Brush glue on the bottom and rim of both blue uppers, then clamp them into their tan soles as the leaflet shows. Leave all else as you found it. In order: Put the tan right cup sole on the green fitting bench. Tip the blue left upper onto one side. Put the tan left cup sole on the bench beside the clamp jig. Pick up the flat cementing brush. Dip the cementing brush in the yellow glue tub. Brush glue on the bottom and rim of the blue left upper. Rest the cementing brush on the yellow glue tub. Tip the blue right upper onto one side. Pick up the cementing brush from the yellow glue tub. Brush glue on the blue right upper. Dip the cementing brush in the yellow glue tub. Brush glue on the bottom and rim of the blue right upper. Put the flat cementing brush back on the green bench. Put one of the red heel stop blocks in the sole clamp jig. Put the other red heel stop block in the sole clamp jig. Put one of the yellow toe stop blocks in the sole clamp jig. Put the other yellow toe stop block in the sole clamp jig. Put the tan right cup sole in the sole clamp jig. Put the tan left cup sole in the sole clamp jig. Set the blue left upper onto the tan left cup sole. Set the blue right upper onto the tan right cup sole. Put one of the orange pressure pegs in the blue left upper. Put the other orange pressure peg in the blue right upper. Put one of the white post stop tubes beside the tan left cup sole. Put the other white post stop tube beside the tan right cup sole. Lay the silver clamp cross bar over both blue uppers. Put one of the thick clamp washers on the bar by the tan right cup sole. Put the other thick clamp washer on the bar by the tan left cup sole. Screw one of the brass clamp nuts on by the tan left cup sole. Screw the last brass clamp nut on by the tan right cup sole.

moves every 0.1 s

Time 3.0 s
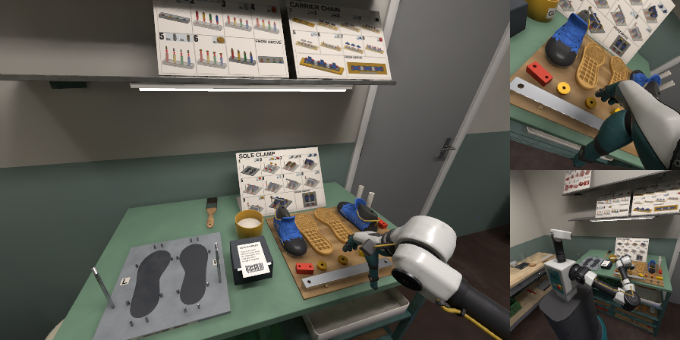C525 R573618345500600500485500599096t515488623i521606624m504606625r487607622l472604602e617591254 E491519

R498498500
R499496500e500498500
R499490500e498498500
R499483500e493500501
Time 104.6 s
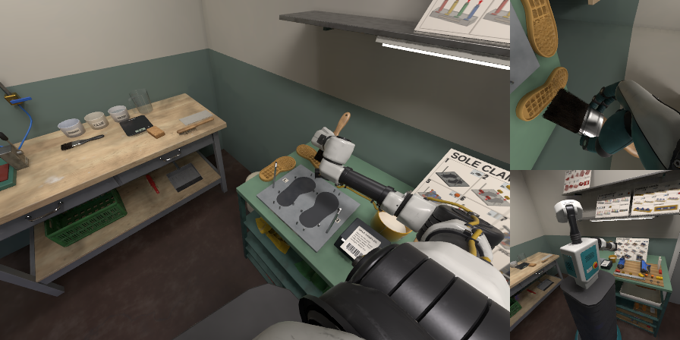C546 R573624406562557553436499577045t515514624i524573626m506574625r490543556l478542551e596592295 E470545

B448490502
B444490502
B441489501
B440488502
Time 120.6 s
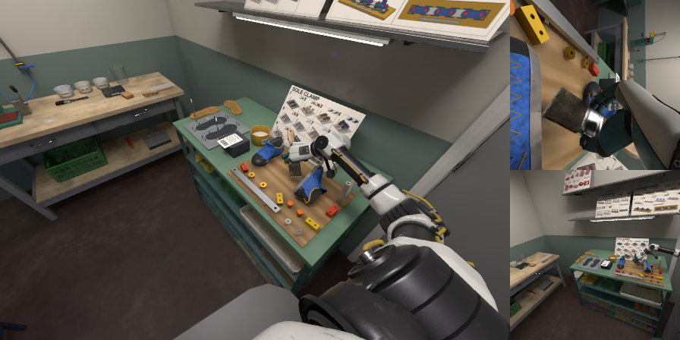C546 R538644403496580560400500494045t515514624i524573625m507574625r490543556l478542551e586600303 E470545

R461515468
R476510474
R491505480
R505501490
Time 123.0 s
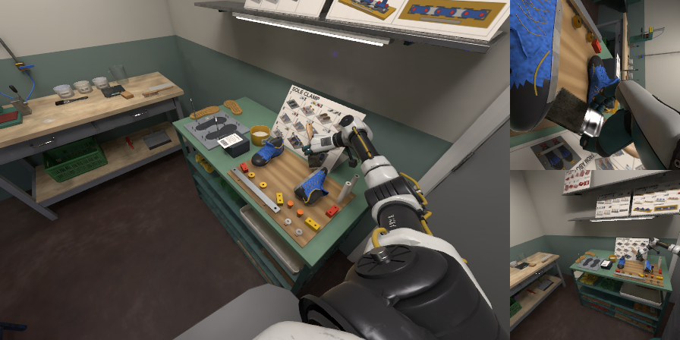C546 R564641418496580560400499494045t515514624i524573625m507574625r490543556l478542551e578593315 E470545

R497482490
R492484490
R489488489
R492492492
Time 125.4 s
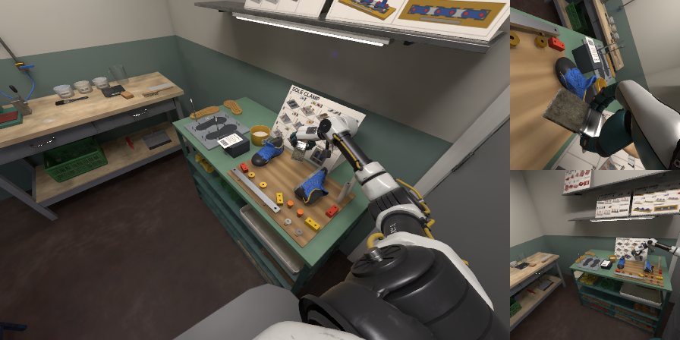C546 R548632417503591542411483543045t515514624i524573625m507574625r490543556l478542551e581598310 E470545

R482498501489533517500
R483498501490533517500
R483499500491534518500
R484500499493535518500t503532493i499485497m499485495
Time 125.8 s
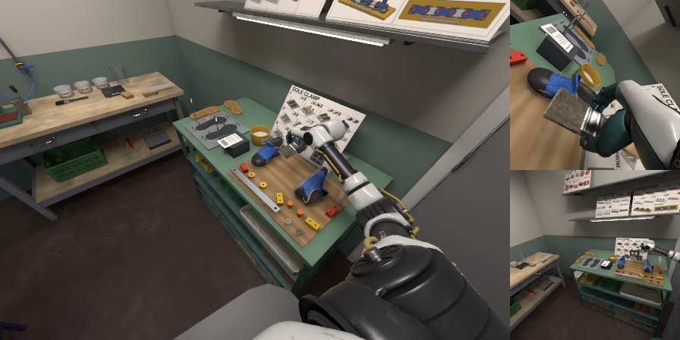C546 R541633417496596529448473581045t515514624i524573625m507574625r490543556l478542551e575605308 E470545

R485501497494535517500
R486502496494534516500
R487502496495535516500
R488501495497536516500
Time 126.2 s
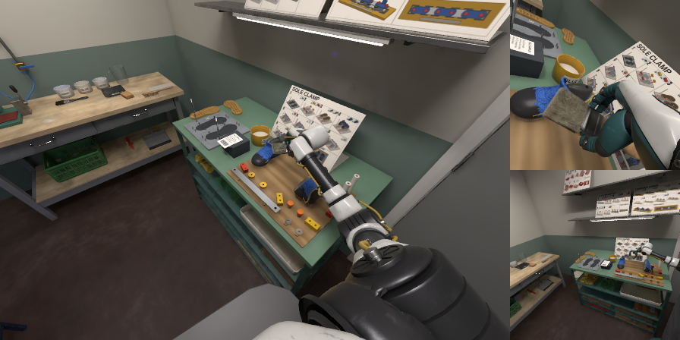C546 R535634416486596526500474597045t516514625i524573626m507574625r490543556l478542551e565614305 E470545

R488501493498536515500
R489502492498536515500
R489501491498536515500
R488501491498536515500
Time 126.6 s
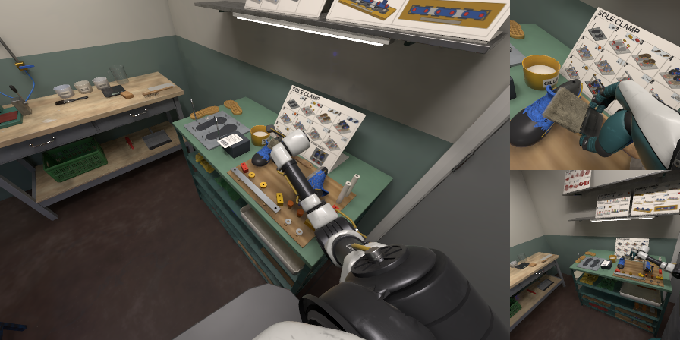C546 R531635413480592532553483583045t516514625i524573626m507574625r490543556l478542551e551621304 E470545

R487501490498536515500
R487501490498536515500
R486502490498535515500
R485503491498535515500
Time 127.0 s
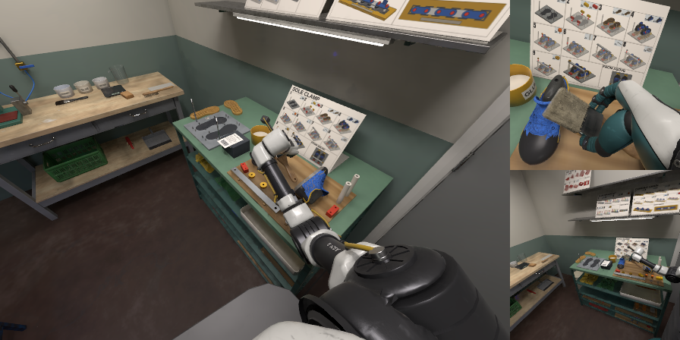C546 R525636410478588541589501546045t516514625i524573626m507574625r490543556l478542551e535623305 E470545

R484503491497536515500
R483503492497536515500
R482503493498536515500
R483502494498536513500
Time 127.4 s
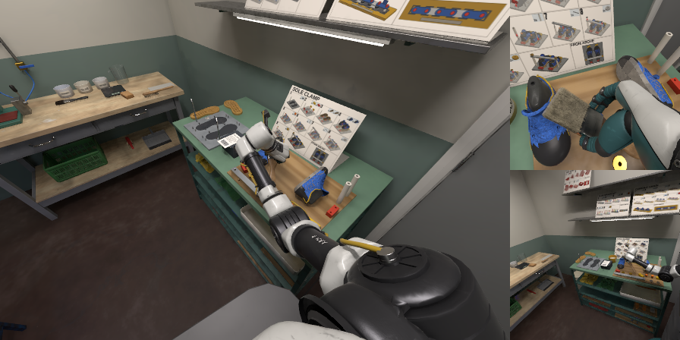C546 R518638408483585549598522496045t516514625i524573626m507574625r490543556l478542551e521617310 E470545

R485501493498534511500
R486500493499531509500
R489500493499526507500
R492499495499520505500
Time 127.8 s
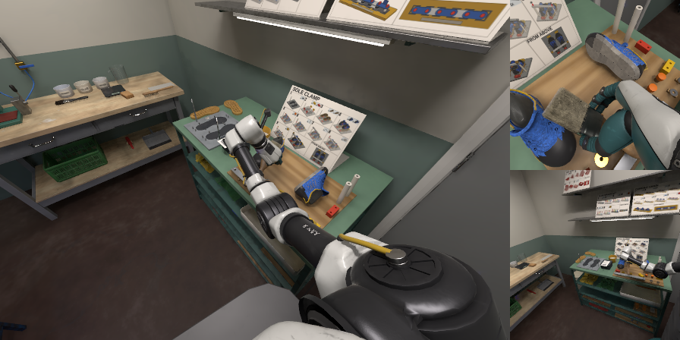C546 R514639406494585553584532456045t516514625i524573626m507574625r490543556l478542551e513610315 E470545

R495498496499513504500
R497498497500507502500
hold
hold
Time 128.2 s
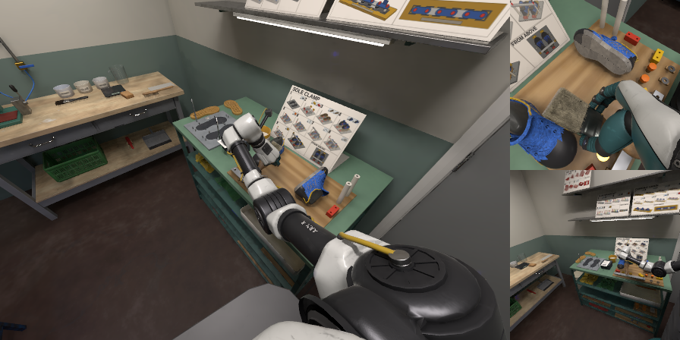C546 R513639405497585553579534449045t516514625i524573626m507574625r490543556l478542551e511607317 E470545

hold
R503496501498495498500
R507495503497490495500
R512493506495485492500
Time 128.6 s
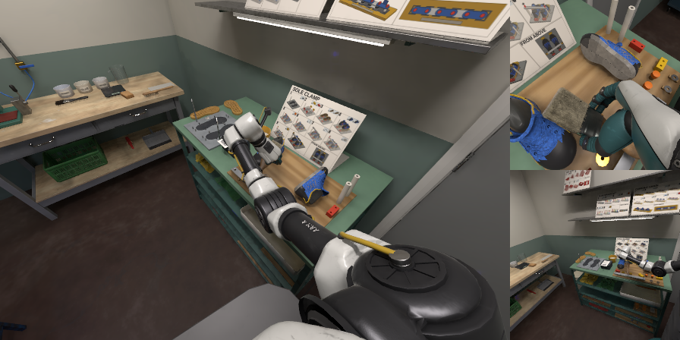C546 R515639406496587550585529456045t516514625i524573626m507574625r490543556l478542551e511607317 E470545

R515492508493480489500
R519489510491475487500
R521489510490471485500
R522488511489469483500
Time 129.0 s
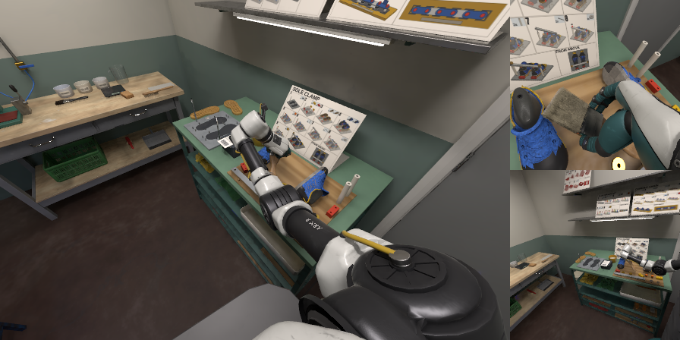C546 R523636410498593536599507488045t516514625i524573626m507574625r490543556l478542551e515606319 E470545

R522488511488469481500
R521488512488469481500
R521489512488469481500
R521489512489469481500
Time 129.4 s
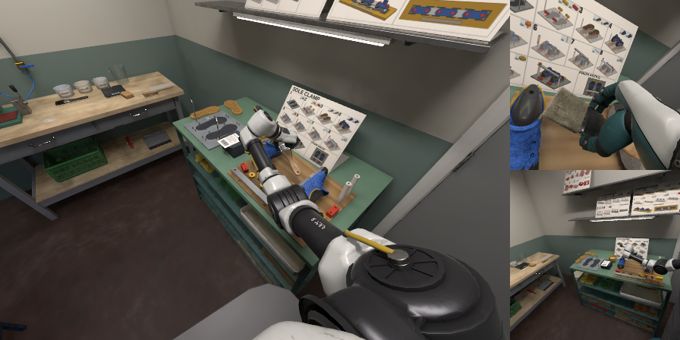C546 R532632416511597521593482533045t516514625i524573626m507574625r490543556l478542551e520607320 E470545

R521489512489469481500
R521490511490470481500
R522489512490470480500
R522490511490469480500
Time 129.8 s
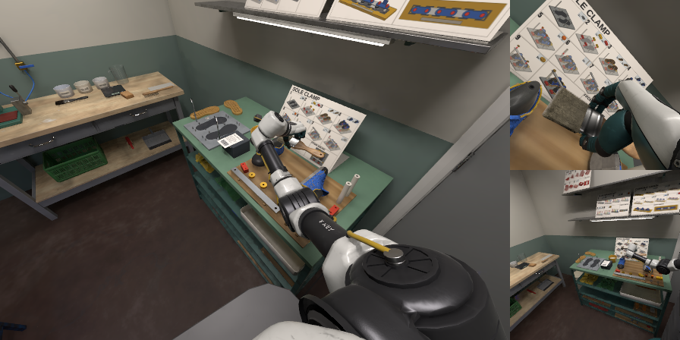C546 R542628421531594515562469572045t516514625i524573626m507574625r490543556l478542551e527609319 E470545

R522489511490470480500
R522490510490470479500
R522490510489471479500
R522491509489470478500
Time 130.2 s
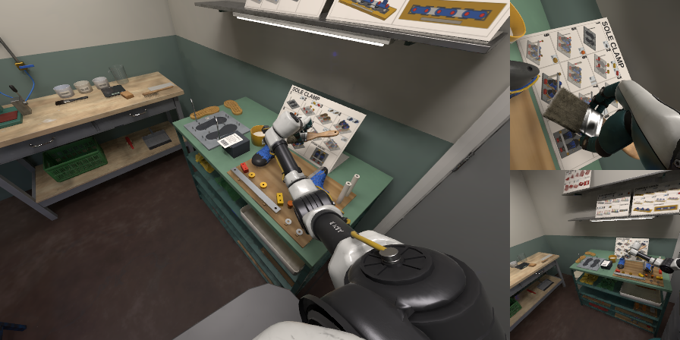C546 R552624426551584518516471594045t516514625i524573626m507574625r490543556l478542551e537610318 E470545

R523491509489471478500
R523492508490471479500
R522491509490472480500
R518493507492476482500
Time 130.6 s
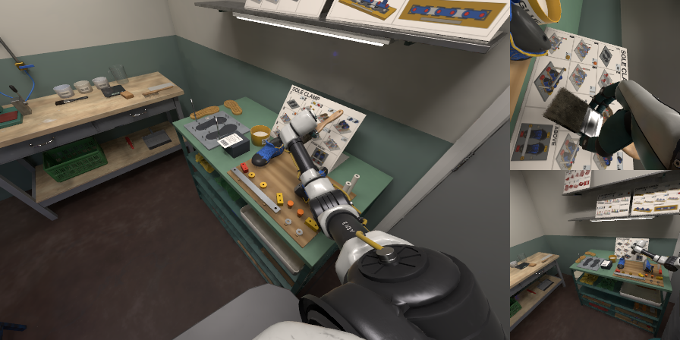C546 R562621431565570530470488594045t516514625i524573626m507574625r490543556l478542551e547609318 E470545

R515492506494480484500
R511494504496485488500
R508494502497490492500
R503497500499495496500
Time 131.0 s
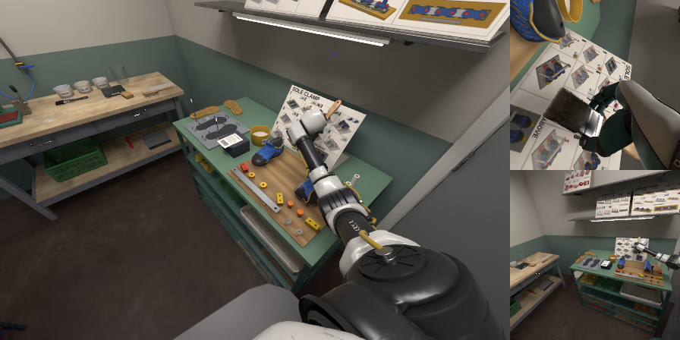C546 R567620434568562539451499587045t516514625i525573626m507574625r490543556l478542551e553607318 E470545

R501497499
hold
hold
hold
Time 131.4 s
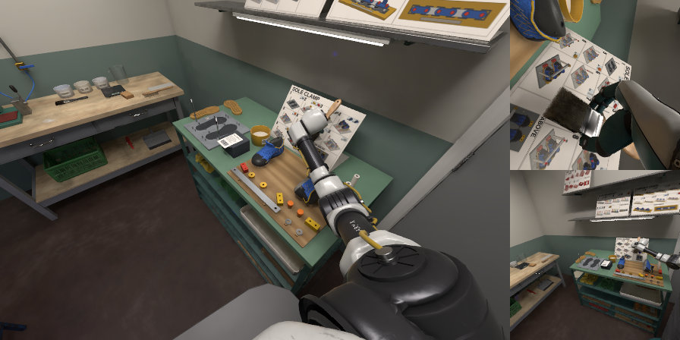C546 R567620434568561540450499587045t516514625i525573626m507574625r490543556l478542551e553607318 E470545

B502500501
B508499505
B517499510
R498499502 B526498516
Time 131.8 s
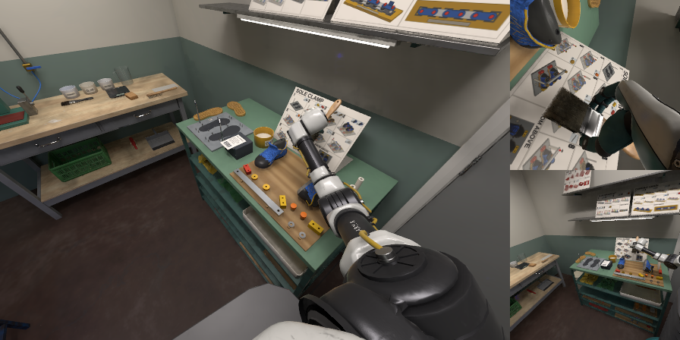C545 R567619434568561540451498587045t516514625i525573626m507574625r490543556l478542551e553607318 E470545

B534498520
B539497523
B543497525
B544497527
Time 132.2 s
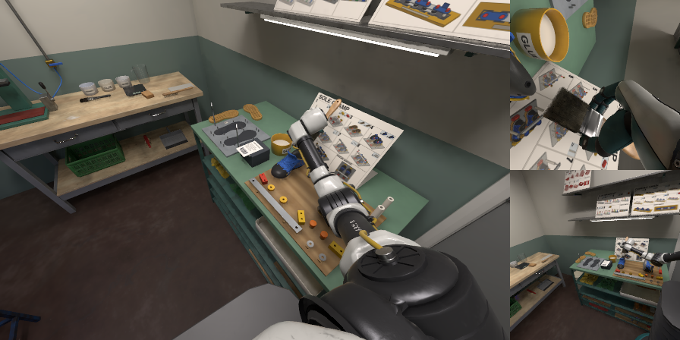C546 R567620434568562540451499587045t516514625i525573626m507574625r490543556l478542551e555607315 E470545

B542498526
B539498524
B535498521
B528498517
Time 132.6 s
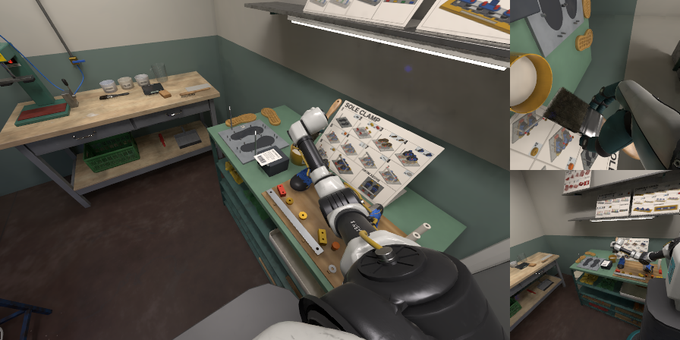C546 R567620433568561539451499587045t516514625i525573626m507574625r490543556l478542551e555607315 E470545

B520499512
B511499506
hold
hold
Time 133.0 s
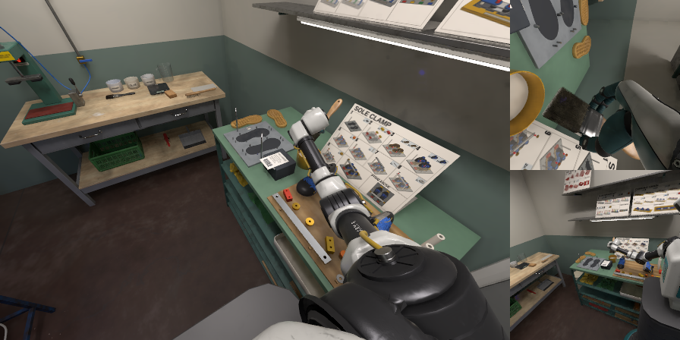C546 R568619433568561539451499587045t516514625i525573626m507574625r490543556l478542551e555608316 E470545

hold
hold
hold
hold
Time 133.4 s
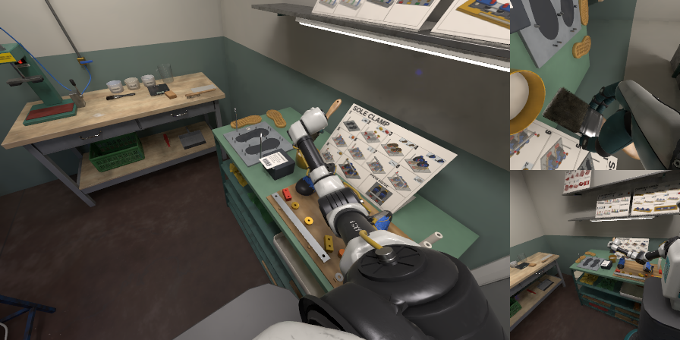C546 R567620434568562540451499587045t516514625i525573626m507574625r490543556l478542551e553607318 E470545

hold
hold
hold
R502507495
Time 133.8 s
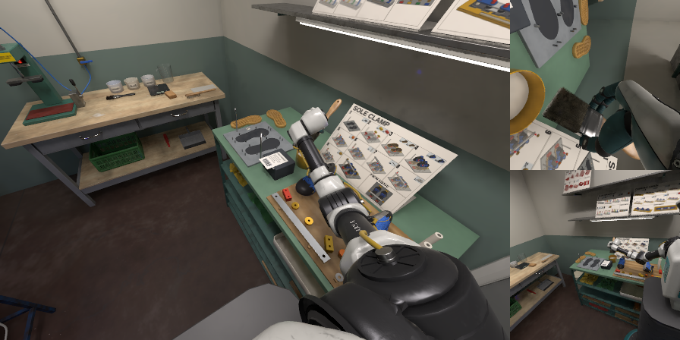C546 R567620434568561540451499587045t516514625i525573626m507574625r490543556l478542551e553607318 E470545

R504515493
R504513495
hold
R500498498
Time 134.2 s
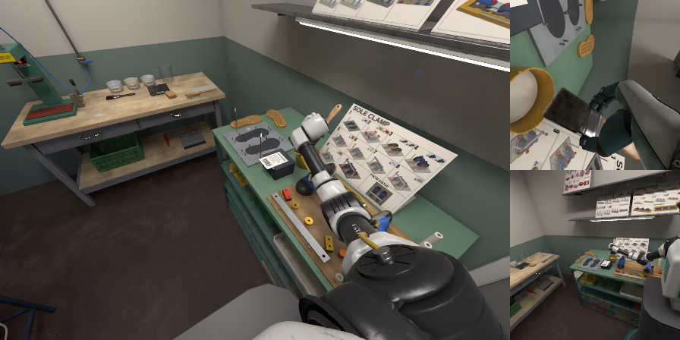C546 R568625432568561540451499587045t516514625i525573626m507574625r490543556l478542551e555609316 E470545

hold
hold
R499509498500500499500
R498521498
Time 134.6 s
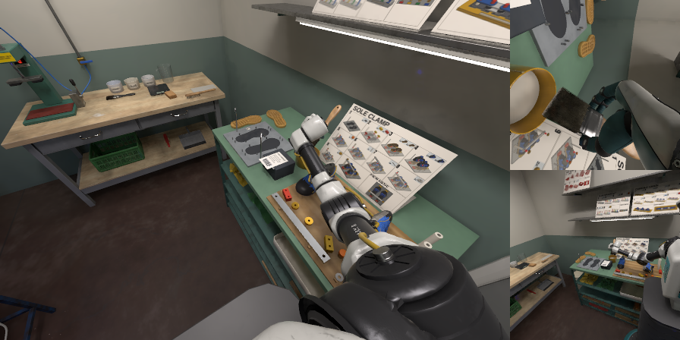C546 R568627432569561539451499587045t516514625i525573626m507574625r490543556l478542551e555609315 E470545

R497529497500499499500
R498527497500499498500
R497526497
R497523497
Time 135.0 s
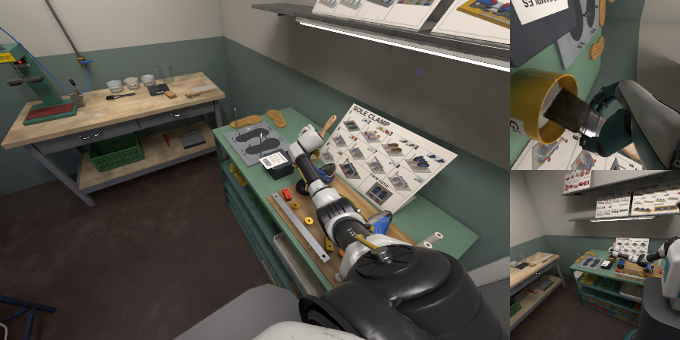C546 R567639432569560540450501587045t516514625i525573626m507574625r490543556l478542551e552612313 E470545

R497520497
R497517497
R500509498
R503502500
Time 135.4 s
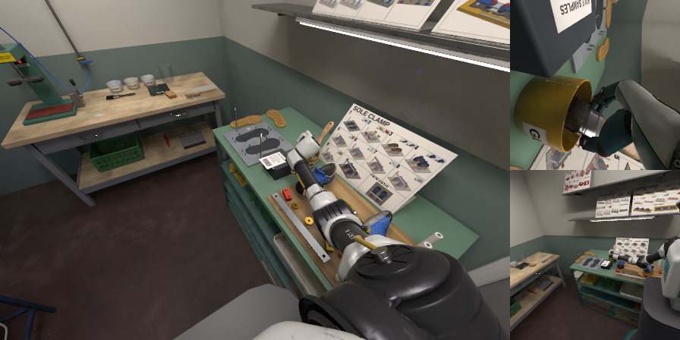C546 R567646432569560540450500587045t516514625i525573626m507574625r490543556l478542551e550614313 E470545

R505498501
R505497502
hold
hold
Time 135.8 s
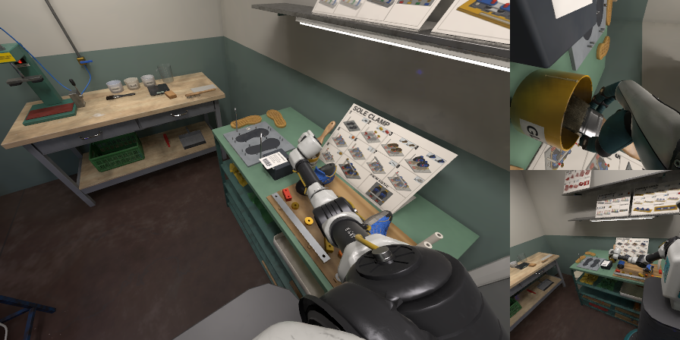C546 R569646433569560540450500587045t516514625i525573626m507574625r490543556l478542551e550613314 E470545

hold
hold
hold
hold
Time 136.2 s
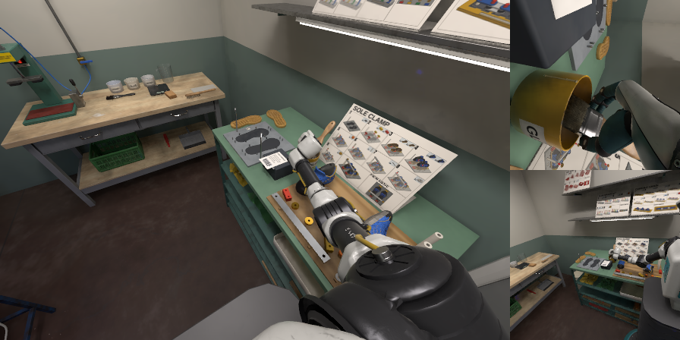C546 R569646433569560540450500587045t516514625i525573626m507574625r490543556l478542551e550613314 E470545

R500489498
R499481498
R499475498
R499475498
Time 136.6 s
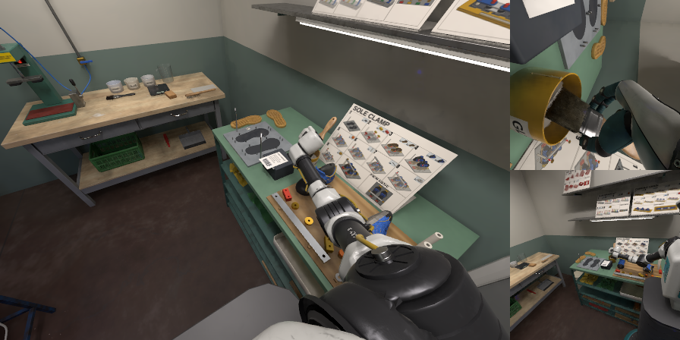C546 R569639432569560540450500586045t516514625i525573626m507574625r490543556l478542551e552612314 E470545

R500469499
R498466498
R483468496498498499500
R464476492495495499500
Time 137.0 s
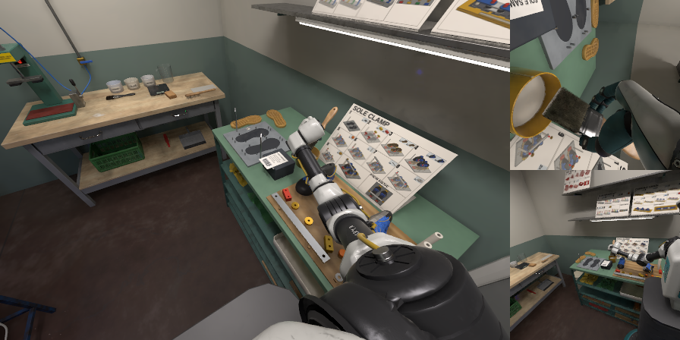C546 R564627432569560540448502585045t516514625i525573626m507574625r490543556l478542551e553611315 E470545

R448486488493491499500
R440492484492488499500
R438494481493485501500
R439493478493482503500
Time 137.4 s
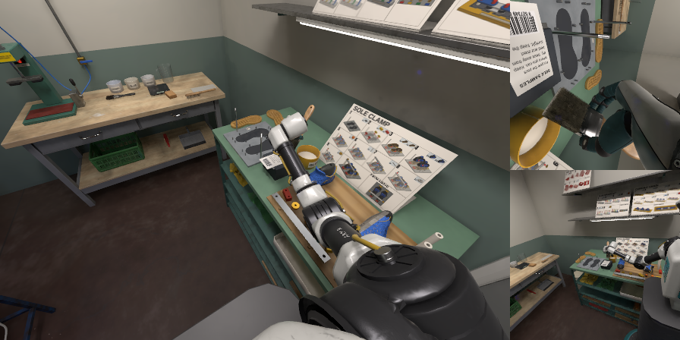C546 R540624426561565546433510573045t516514625i525573626m507574625r490543556l478542551e544614314 E470545

R442494475494480504500
R442494474495479505500
R441498474495479505500
R441502475495479505500
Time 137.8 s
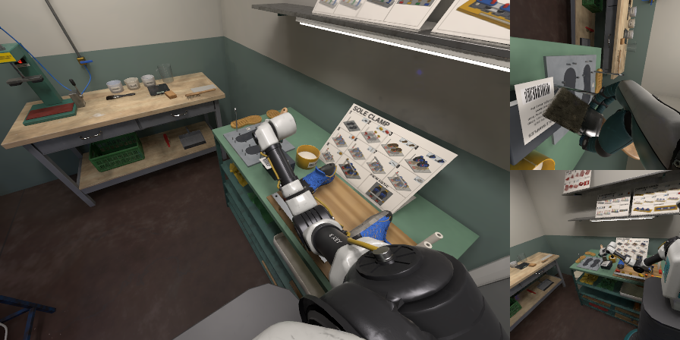C546 R514624416541572556414511549045t516514625i525573626m507574625r490543556l478542551e537618311 E470545

R440509479495480504500
R441514483495481503500
R441519487495482503500
R443521489495482503500
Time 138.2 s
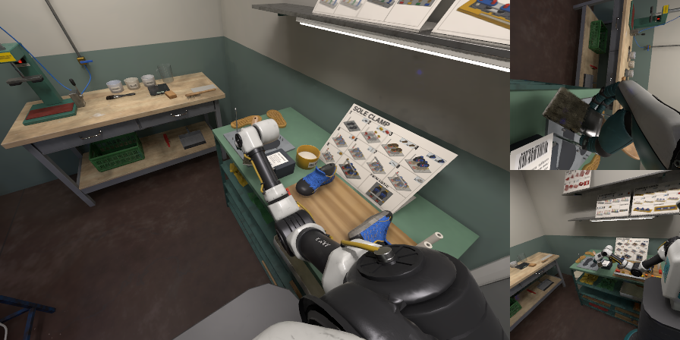C546 R489631410522577560403509524045t516514625i525573626m507574625r490543556l478542551e525619308 E470545

R443524490496482503500
R447522491497484503500
R456518492498487502500
R468512494499490502500
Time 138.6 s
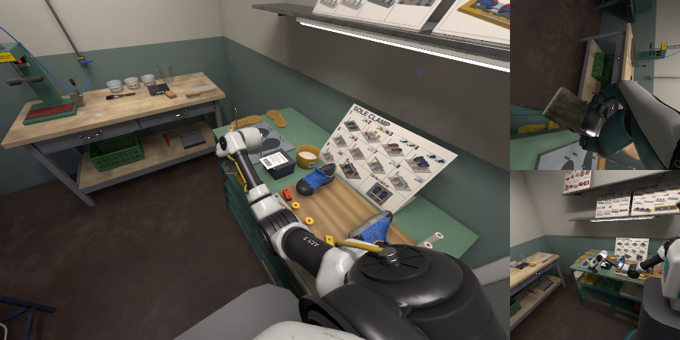C546 R469640407507580559400507502045t516514625i525573626m507574625r490543556l478542551e514617308 E470545

R483506495
R494500497500498501500
hold
hold
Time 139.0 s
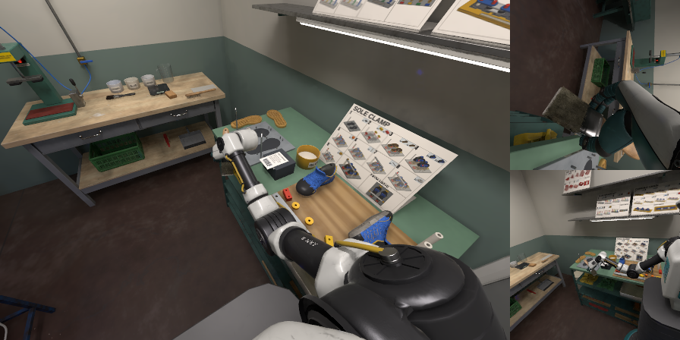C546 R466642406504581559400506499045t516514625i525573626m507574625r490543556l478542551e512617308 E470545

Rt501533492
B498500499
B490501497
B479502494
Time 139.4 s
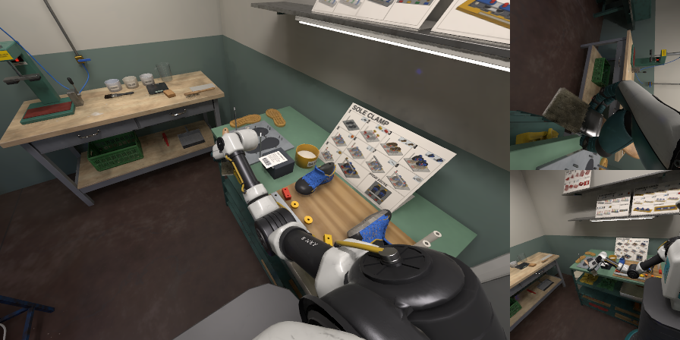C546 R466642405504581559400506499045t515514624i525573626m507574625r490543556l478542551e512616307 E470545

B468502491
B457503488
B448504485
B443505483
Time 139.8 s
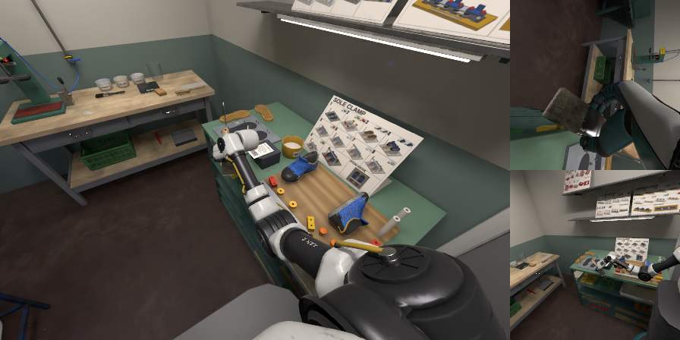C546 R466641405504581559400506499045t515514624i525573626m507574625r490543556l478542551e511617309 E470545

B438505482
B435505481
B434506481
B435506481
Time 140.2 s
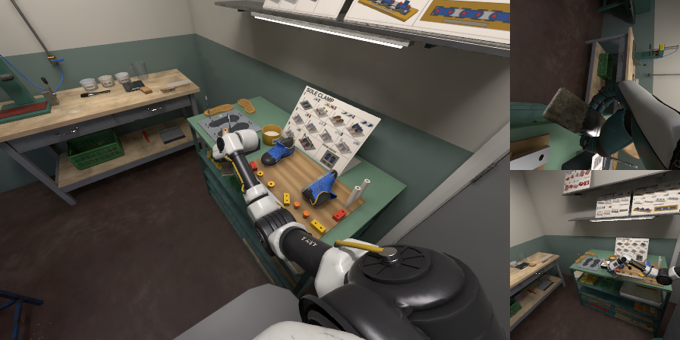C546 R466642406504581559400506499045t515514624i525573626m507574625r490543556l478542551e510617311 E470545

Rt503532492i498485497 B438505482
B444504484
B450504485
B459504488
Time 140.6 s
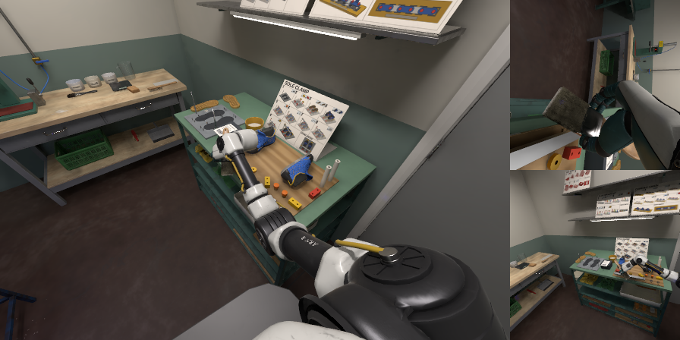C546 R465641407504580559400506499045t516514624i524574626m506574625r490543556l478542551e510616311 E470545

B468503491
B479502494
B491500497
B498496499
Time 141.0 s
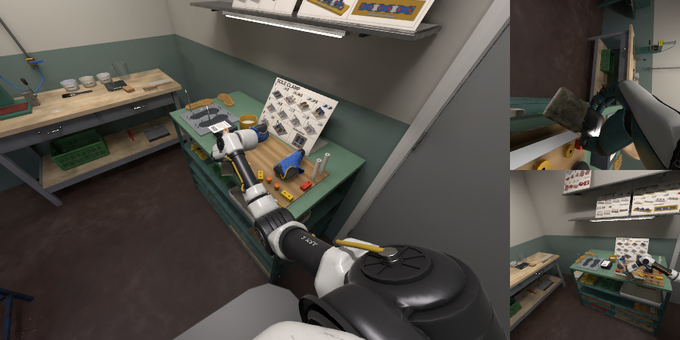C545 R465641408504580559400506499045t516514624i524574626m506574625r490543556l478542551e511616310 E470545

B500488499
B500478499
B500469499
B499461498
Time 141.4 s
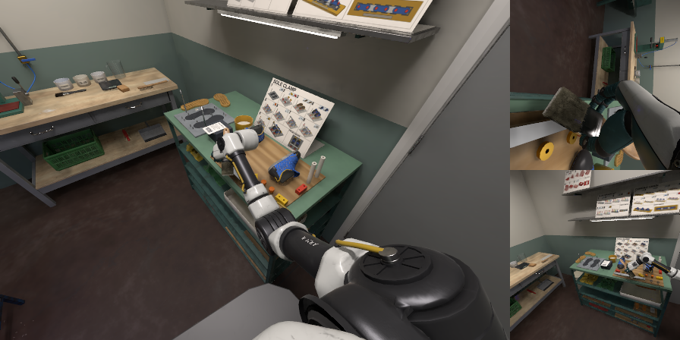C546 R467642407504581559400506499045t516514624i524574626m506574625r490543556l478542551e512617307 E470545

B499456498
B499452498
B499451497
B499451497
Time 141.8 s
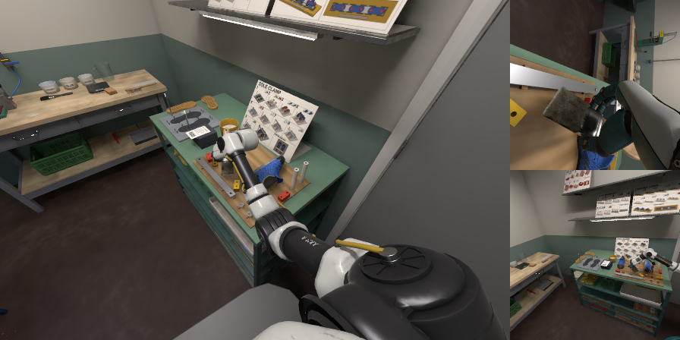C546 R466642407504581559400506499045t516514624i524574626m506574625r490543556l478542551e510616307 E470545

B499455498
B499461498
B500467498
B500476499
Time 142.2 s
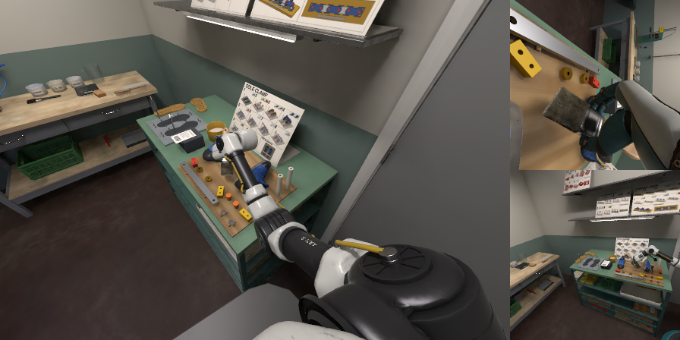C546 R465642406504581559400506499045t516514624i524574626m506574625r490543556l478542551e509617306 E470545

B500485500
hold
hold
R497507497 B500500500
